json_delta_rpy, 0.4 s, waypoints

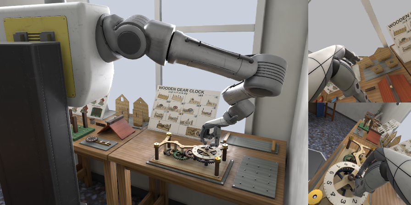R 441 -424 102, -13 13 -98, 29 95 8, 4, tips 17 36 122, 18 66 124, 7 46 78, -11 44 71. L 649 201 370, 0 0 -100, -100 0 0, 104, tips 9 10 133, 25 -112 135, 6 -113 135, -11 -113 131. Base. Camera -565 -525 607, 90 32 -29, 33 -94 -2

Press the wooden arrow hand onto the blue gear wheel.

{"right": {"position": {"x": -15.3, "y": 2.8, "z": 8.7}, "rotation": {"roll": -6.7, "pitch": -6.8, "yaw": 1.9}, "thumb": {"thumb_x": -0.2, "thumb_y": -0.1, "thumb_z": 0.0}, "index": {"index_x": 0.1, "index_y": 0.4, "index_z": 0.0}, "middle": {"middle_x": -0.3, "middle_y": 0.5, "middle_z": 1.6}, "ring": {"ring_x": 0.0, "ring_y": 0.1, "ring_z": -0.2}}, "left": {"position": {"x": -0.2, "y": 0.2, "z": 0.1}, "rotation": {"roll": -0.1, "pitch": 0.0, "yaw": 0.0}}, "base": {"forward": 0.0, "left": -0.1, "turn_left": 0.0}}
